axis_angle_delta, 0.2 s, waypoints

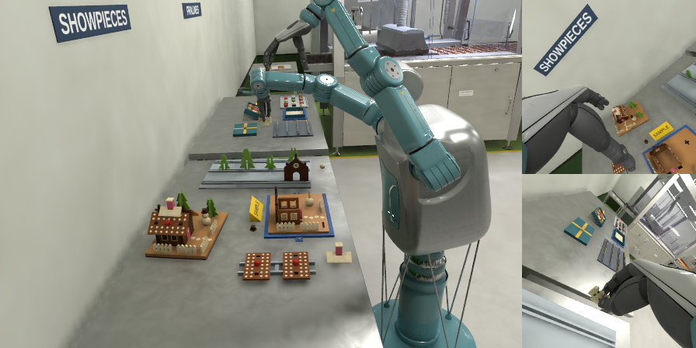R 577 -533 218, 0 0 -100, -31 -95 0, 2, tips 15 39 124, 21 55 125, 4 56 125. L 496 9 525, 6 0 -100, -100 0 -6, 96, tips 15 12 123, 21 -106 124, 4 -106 125. Base. Camera 564 1287 711, 2 -92 -39, -100 0 -6

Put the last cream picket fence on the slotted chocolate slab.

right position: -0.1 0.0 0.0; rotation: 0.58 0.77 0.26 0.5; gripper: 0.0; thumb: 0.1 1.1 -0.4; index: -0.1 -0.6 -0.3; middle: 0.0 -0.4 -0.2
left position: 0.1 0.1 0.0; rotation: -0.21 0.82 0.53 0.6
base: -4.9 10.8 -9.0
